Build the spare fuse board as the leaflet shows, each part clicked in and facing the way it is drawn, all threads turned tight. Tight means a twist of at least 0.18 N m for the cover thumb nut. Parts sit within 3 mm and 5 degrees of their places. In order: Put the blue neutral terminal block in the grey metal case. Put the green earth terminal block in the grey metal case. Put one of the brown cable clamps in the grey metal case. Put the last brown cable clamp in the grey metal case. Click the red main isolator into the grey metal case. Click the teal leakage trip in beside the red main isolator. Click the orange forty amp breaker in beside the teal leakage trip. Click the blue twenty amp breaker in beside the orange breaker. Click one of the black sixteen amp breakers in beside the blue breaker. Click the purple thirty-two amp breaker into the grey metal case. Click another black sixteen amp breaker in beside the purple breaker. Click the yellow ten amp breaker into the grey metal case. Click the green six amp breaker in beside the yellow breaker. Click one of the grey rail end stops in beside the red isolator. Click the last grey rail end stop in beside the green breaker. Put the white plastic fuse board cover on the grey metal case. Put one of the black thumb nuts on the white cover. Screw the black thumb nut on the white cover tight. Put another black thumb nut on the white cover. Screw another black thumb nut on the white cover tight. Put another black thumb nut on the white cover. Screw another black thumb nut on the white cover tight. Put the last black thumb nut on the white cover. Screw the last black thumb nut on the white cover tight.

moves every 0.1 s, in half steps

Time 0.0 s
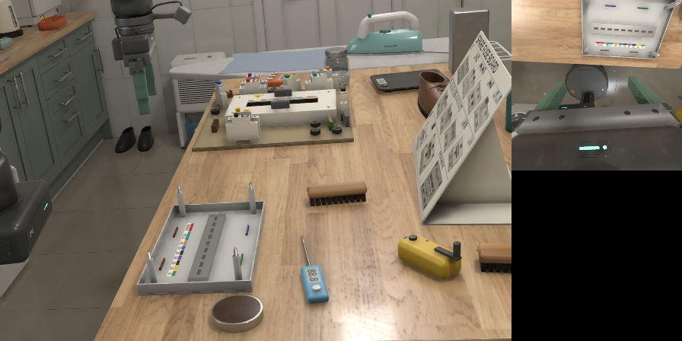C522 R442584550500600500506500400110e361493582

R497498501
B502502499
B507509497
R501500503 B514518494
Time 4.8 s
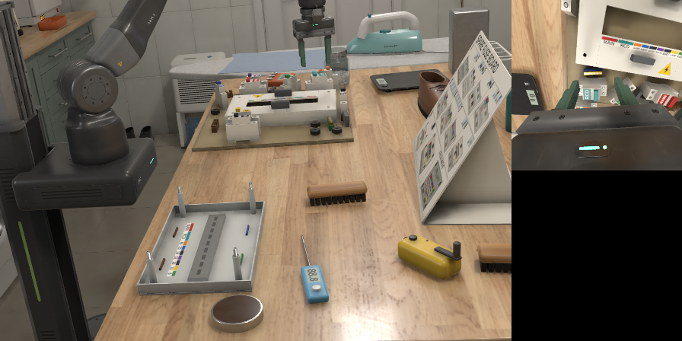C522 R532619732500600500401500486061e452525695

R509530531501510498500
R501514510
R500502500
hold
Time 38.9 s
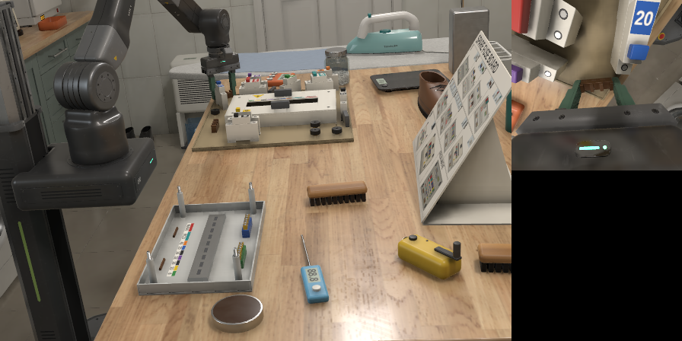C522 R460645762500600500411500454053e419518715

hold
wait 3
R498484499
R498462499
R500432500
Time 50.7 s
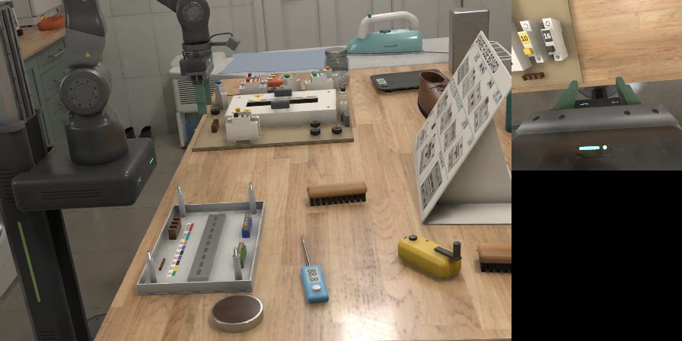C522 R458616644500600499492499400066e395490651

R505500612
R503500611
R501502612503498499500
R499506610
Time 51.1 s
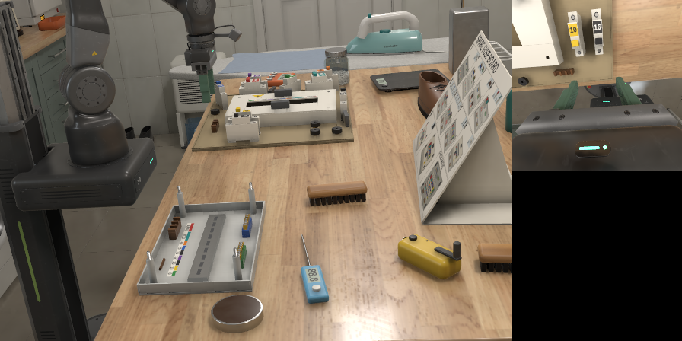C522 R458617668500600499492499400066e397490655

R497514607
R496524597
R499532566
R500532533
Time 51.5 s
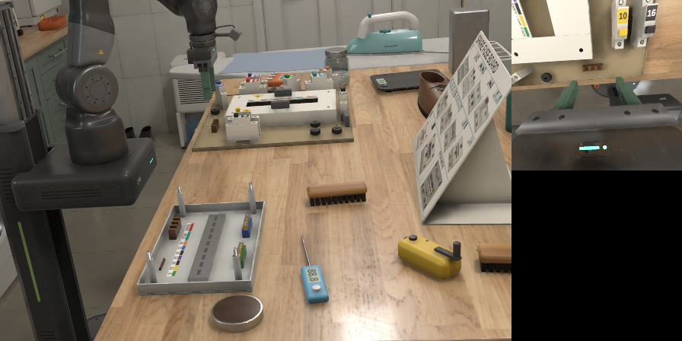C522 R457621687500600500492500400066e403492663

R501520510
R501506503
R500500500500500500500
hold
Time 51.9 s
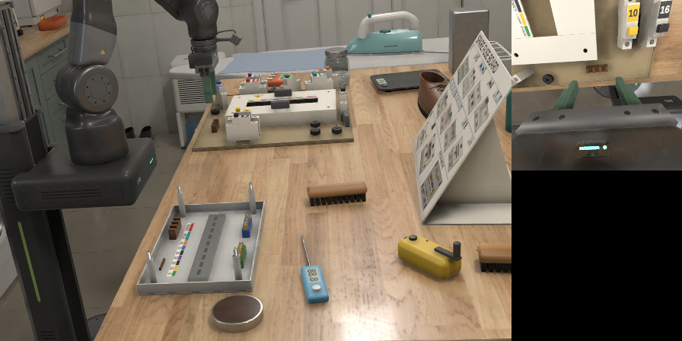C522 R457624689500600500492500400066e405492665

hold
hold
hold
R500500496
hold
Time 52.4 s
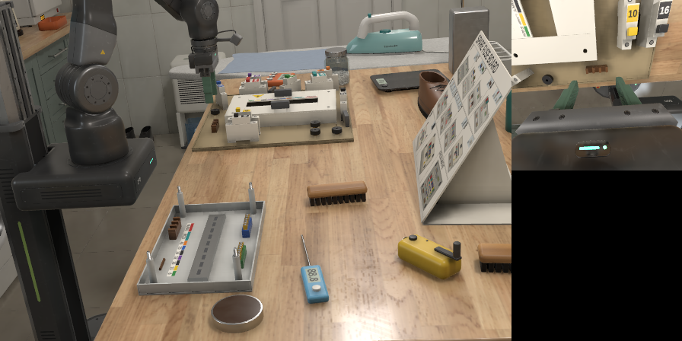C522 R457624689500600500492500400066e405492665

hold
R499500497
hold
hold
R500512500
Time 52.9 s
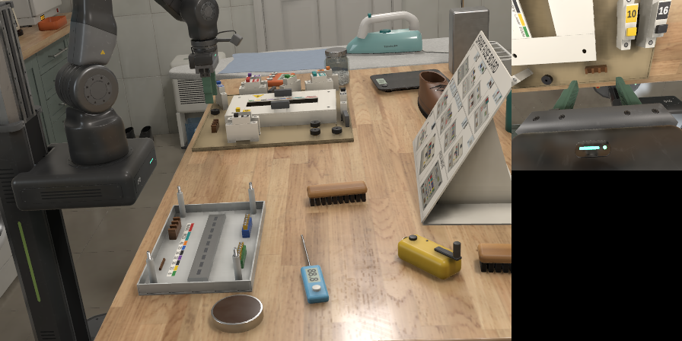C522 R457624688500600500492500400066e405492665

R500528500
R500550500
R500566500
R500568500
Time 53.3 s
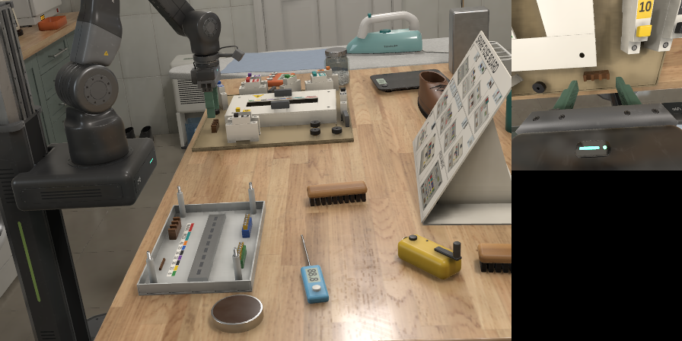C522 R457636689500600500492500400066e414496673

R498560499
R498544499
R499530497
R499514497
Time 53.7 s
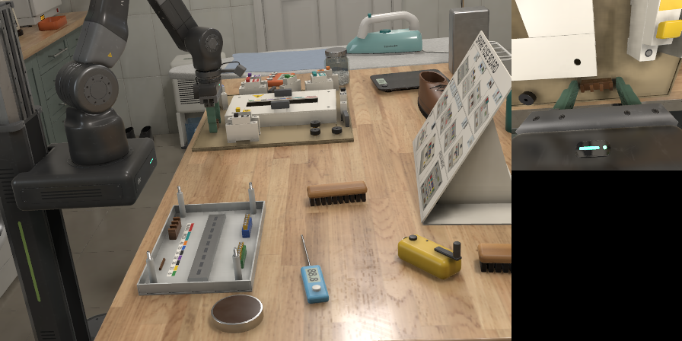C522 R457645689500600500492500400066e423500680

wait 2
R498498499500500500460
R498500499500500500460
R500500500500500500460
hold
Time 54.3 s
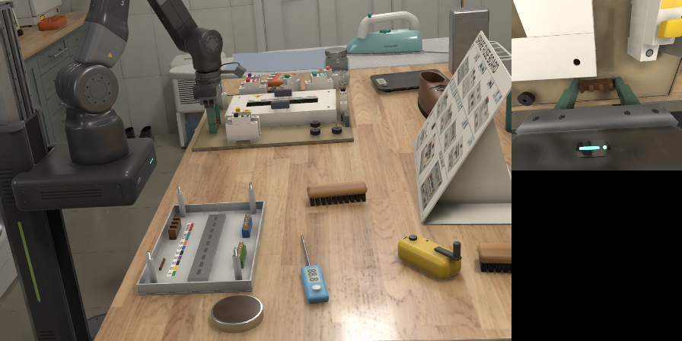C522 R457645689500600500492500400053e423501681

R499498497500500500460
R499498497500500500490
R498500499500500500490
R498500499500500500490
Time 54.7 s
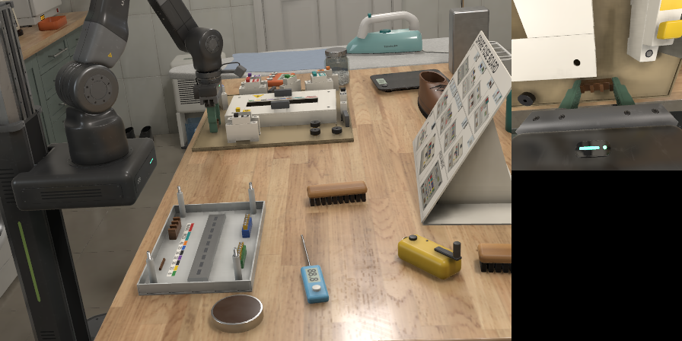C522 R457645689500600500492500400053e423501681

hold
hold
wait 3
R500482500
R500462500
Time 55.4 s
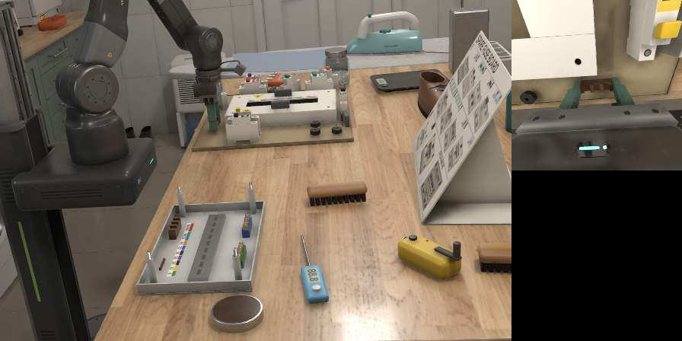C522 R458643689500600500492500400053e422500680

R498434499
R498412496
R498406492
R500418481
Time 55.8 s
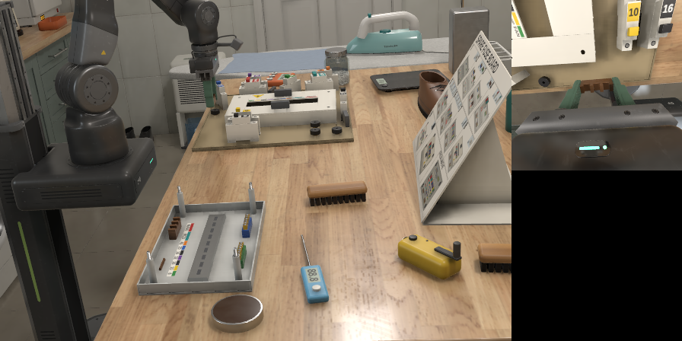C522 R457625688500600500492500400053e408493667

R503440450
R503460417
R502478395
R504490389
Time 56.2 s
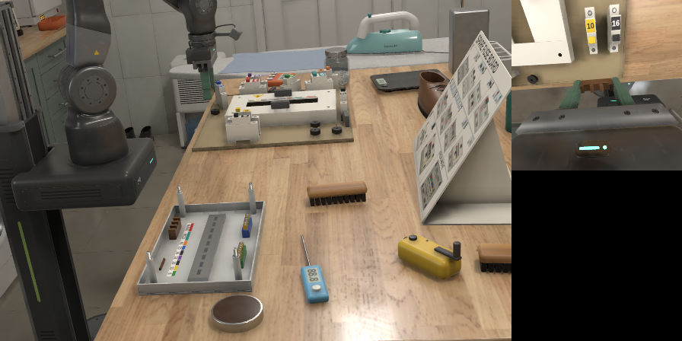C522 R458617670500600501492501400053e398490656

R502498388
R498502387
R496502386
R495500388
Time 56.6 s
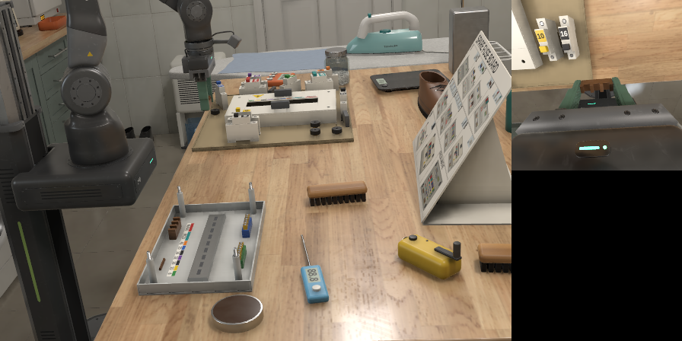C522 R458617646500600501492501400053e396490651

R493500387498502499500
R490502388
R489502387
R490502388
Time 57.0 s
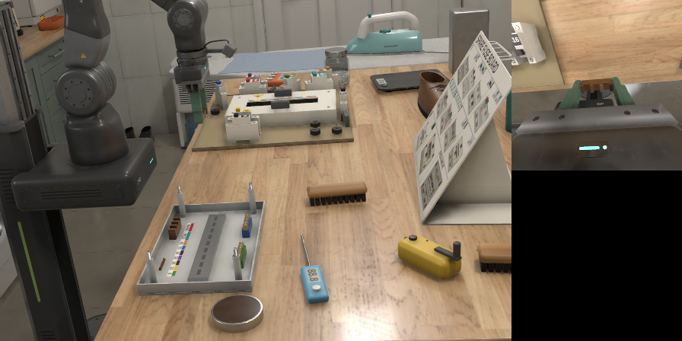C522 R456617622501600501491501400053e398490648

R489502387
R488502388
R488500388
R488500388
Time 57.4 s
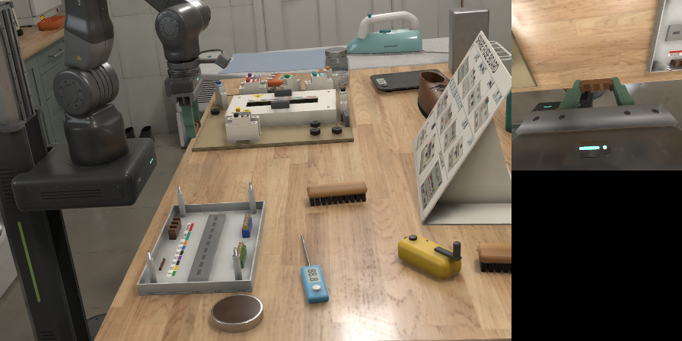C522 R454617598501600501491501400053e404491641

R486502387
R486502387
R486502387
R486502387
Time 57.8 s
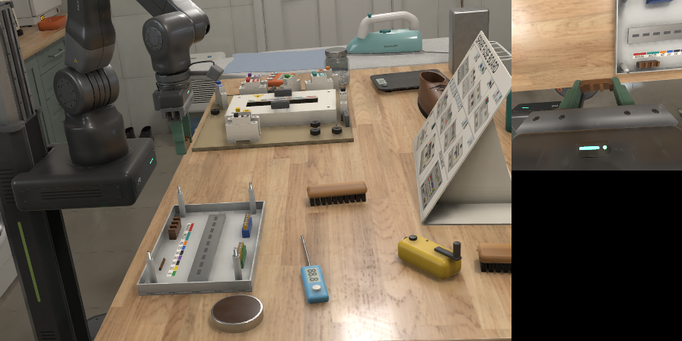C522 R451617574501600501491501400053e411494630

R485502389
R487502390
R487502390
R485502392
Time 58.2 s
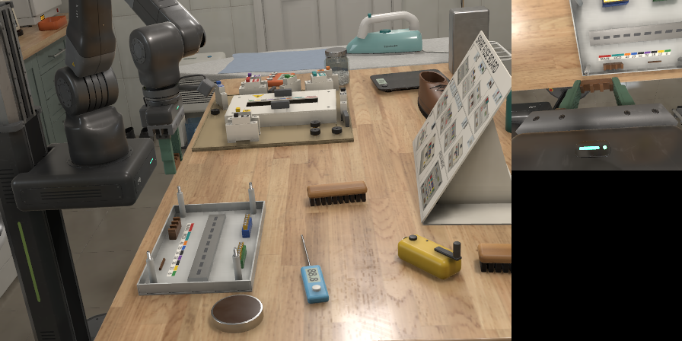C522 R448617550500600501492501400053e415499616

R485504392
R485506392
R485510392
R483512395
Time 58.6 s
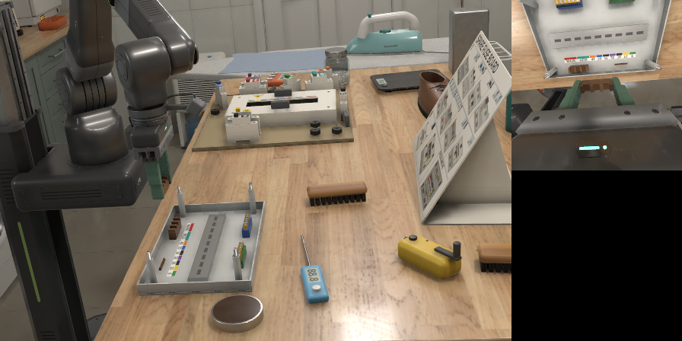C522 R445619526500600501492501400053e419507600

R484520405
R489530420
R494548454
R496562483
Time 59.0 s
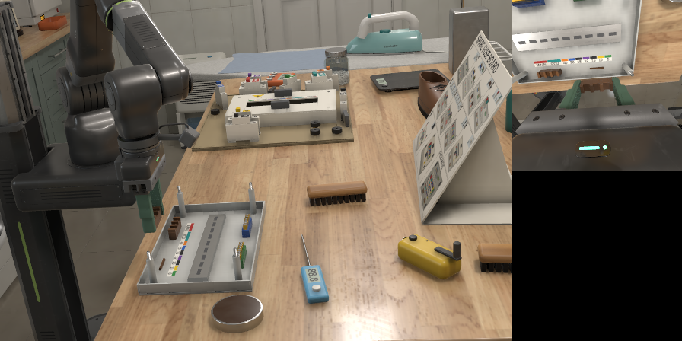C522 R443628512500600501492501400053e421517587

R500566500
R501562503
R501552503
R499540502
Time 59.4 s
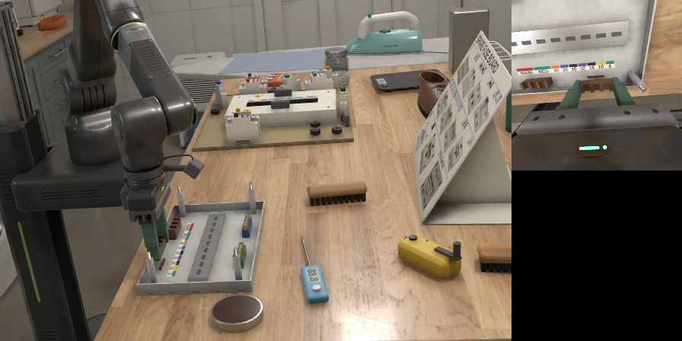C522 R443640512500600500492500400053e424522581

R499520502
hold
hold
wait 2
R500498504
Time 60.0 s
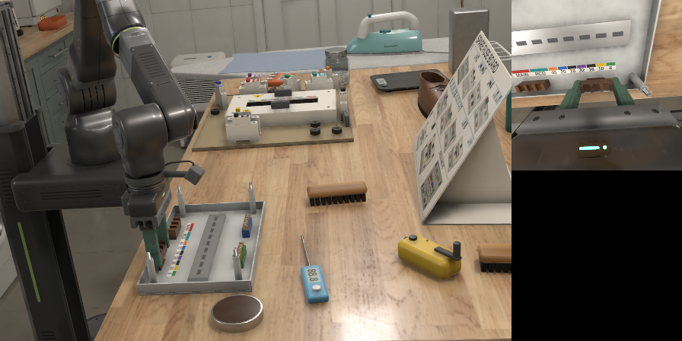C522 R443642512500600500491500400053e424524580

R498496506
hold
hold
hold
R499508502
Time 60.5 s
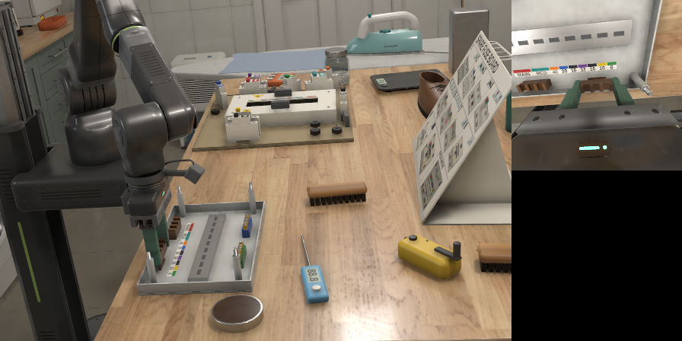C522 R443642512500600500491500400053e424523581

R501516503
R501516503
R499514502
R499516502
